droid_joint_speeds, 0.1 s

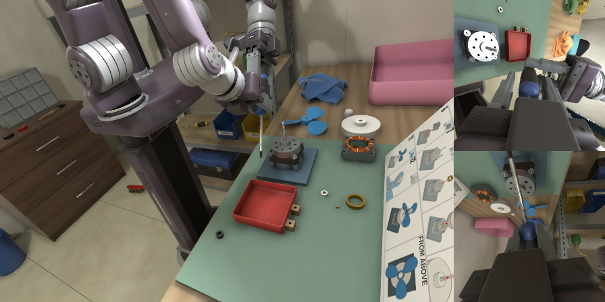R joints 4 14 32 121 84 43 4, 361 -58 227, 14 67 -73, -98 1 -17, 29. L joints -12 -1 46 112 88 42 -72, 353 -26 258, 11 -70 -70, -13 -71 69, 52. Torso joints 803. Base. Camera 584 -545 497, -49 66 -57, 87 43 -24

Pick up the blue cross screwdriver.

[0.00, 0.00, 0.00, 0.00, 0.00, 0.00, 0.00, 1.00, 0.00, 0.00, 0.00, 0.00, 0.00, 0.00, 0.00, 0.45, 0.000, 0.000, 0.000, 0.00]
